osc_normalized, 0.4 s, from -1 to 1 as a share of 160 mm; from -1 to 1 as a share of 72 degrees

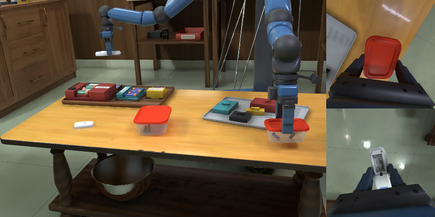R 571 -574 97, 0 0 -100, 50 87 0, 44. L 512 712 67, 9 11 -99, 56 82 14, 83. Base. Camera 1250 1391 505, -42 -83 -36, -88 48 -6

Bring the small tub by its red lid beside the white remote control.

[0.000, 0.000, 0.000, 0.000, 0.000, 0.000, 0.26, 0.148, -0.620, 0.131, -0.017, 0.013, 0.150, -0.60, 0.000, 0.000, 0.000]
